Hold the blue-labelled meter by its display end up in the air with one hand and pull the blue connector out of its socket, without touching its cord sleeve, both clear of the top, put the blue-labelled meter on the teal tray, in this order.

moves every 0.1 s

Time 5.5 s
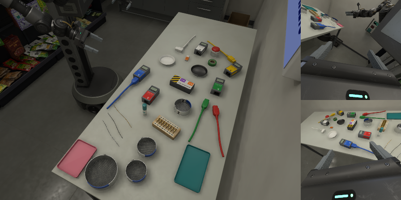C551 R427668480587550496499495400110e326587473 L436680630474507404408470523110e408696734

hold
B501500497
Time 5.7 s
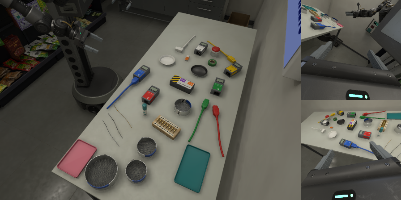C551 R427668480587550496499495400110e326587473 L436680630473507404408470523110e408696734

B505500488
B509500476
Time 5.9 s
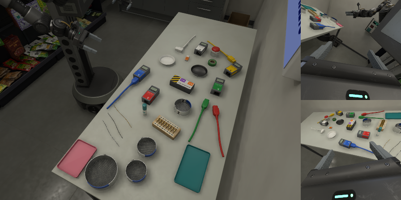C551 R425668479587550494496495400110e325587473 L437680628471507404408470525110e410696733

R501501499 B514500464
R500501499 B518499453
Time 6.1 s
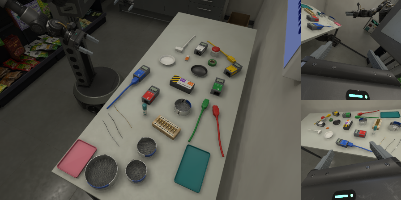C551 R420668474586550489490495401110e320587475 L441680623466507406410470531110e419696730

L501500499 B521499443
R499500499 B524499436
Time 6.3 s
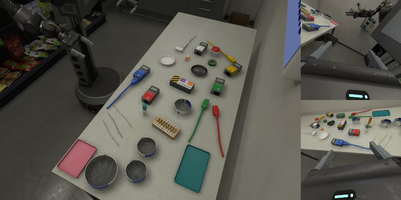C551 R412668468585550481481495402110e312587477 L446680614457507410413470539110e433696723

L499500499 B527498431
L500500499 B529498425
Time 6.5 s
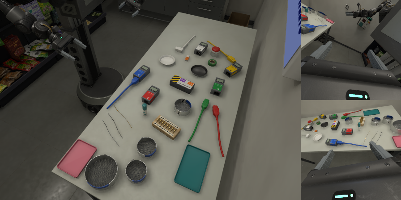C551 R400668461582550472470495405110e304587482 L451680602447507415418470548110e450697713

B529498424
B529498425
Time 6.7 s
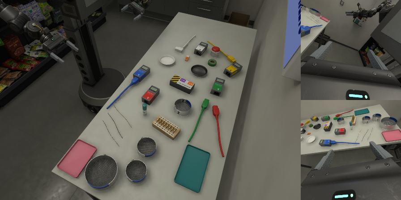C551 R389668455578550463460495409110e295587487 L456681590438507422424470558110e466697700

B529498424
B527498429
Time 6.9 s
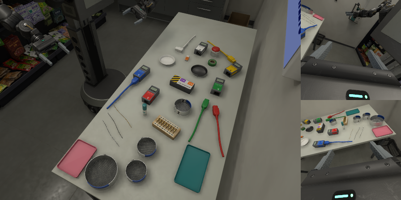C551 R376668451574550454450495414110e287587494 L458681577429507429431470566110e482697685

B526498433
B524498440
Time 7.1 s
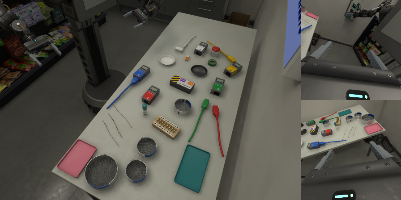C551 R365668449569550447441495419110e280587501 L459680566423507437438470573110e494697670

B520499449
B515499460
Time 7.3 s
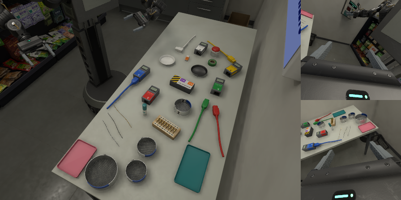C551 R357668448564550442435495424110e275587506 L459681557418507443444470577110e503697658

R500499501 B511499471
B507499482
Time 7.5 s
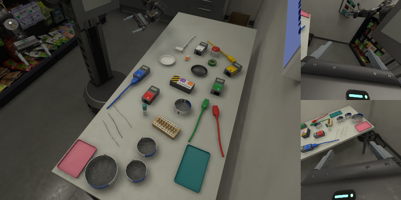C551 R352668447562550439432495427110e273587510 L459680553416507446447470579110e507697650

R501500501 L500500502
R502500500
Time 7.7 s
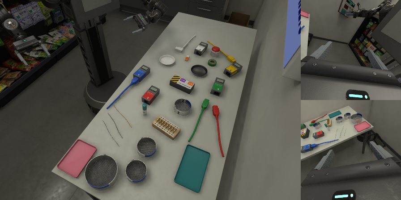C551 R352668447562550439432495427110e272587510 L459681553416507446447470579110e508697649

hold
hold
